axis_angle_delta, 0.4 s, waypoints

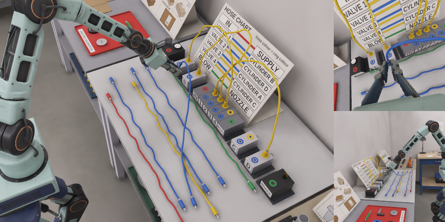R 654 188 121, 63 2 -78, -10 -99 -10, 12. Base. Camera 149 -757 1121, 29 58 -76, 90 -44 0

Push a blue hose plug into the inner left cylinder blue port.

position: 4.7 -0.1 -1.9; rotation: -0.56 -0.61 0.55 10.6; gripper: 0.0
base: 0.0 0.0 0.0
